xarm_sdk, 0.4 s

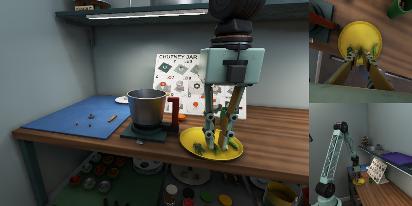R 495 -232 39, -1 0 -100, -84 -55 0, 21. Camera 416 180 266, 55 -78 -30, -81 -58 1
arm.set_servo_cartesian([495.2, -232.1, 38.8, 179.8, 0.3, -57.0])
arm.set_gripper_position(102)

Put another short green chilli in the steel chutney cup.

arm.set_servo_cartesian([496.2, -233.5, 29.4, 179.9, 0.0, -56.4])
